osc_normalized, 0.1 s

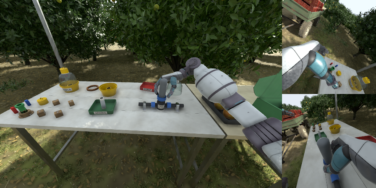R 802 -155 113, -56 38 -74, 57 82 0, 58, tips 21 19 153, 34 98 155, 9 98 155. L 550 590 297, 88 11 -45, 19 -97 14, 119, tips 21 14 152, 30 -130 154, 6 -130 154. Base. Head -1 30. Camera 271 -3 421, 86 -2 -51, -3 -100 0

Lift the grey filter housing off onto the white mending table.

[-0.001, -0.004, 0.057, 0.012, 0.004, -0.198, 0.14, 0.001, 0.014, 0.000, 0.000, 0.000, 0.000, 0.000, 0.000, 0.000, 0.000, 0.000, 0.000, 0.000, 0.000, 0.000, -1.00, 0.000, 0.000, 0.000, 0.000, 0.000, 0.000, 0.000, 0.000, 0.000, 0.000, 0.000, 0.000, 0.000, 0.000]
